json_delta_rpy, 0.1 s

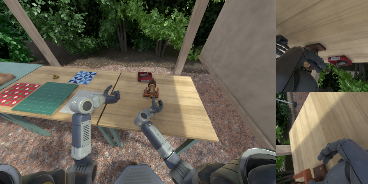R 548 -170 107, 98 -19 1, -14 -75 -64, 47, tips 21 14 125, 23 76 125, 7 76 125, -10 40 66, -22 39 60. L 548 128 224, 98 -19 0, 10 53 84, 40, tips 15 -19 125, 23 -74 126, 6 -74 125, -10 -40 66, -21 -39 59. Base. Camera 113 -4 637, 70 -4 -71, -5 -100 0

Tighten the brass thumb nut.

{"right": {"position": {"x": -1.0, "y": -4.6, "z": 0.1}, "grip": 0.42, "thumb": {"thumb_x": -1.5, "thumb_y": 1.2, "thumb_z": -0.2}}, "left": {"position": {"x": 0.4, "y": -0.2, "z": -0.2}}}
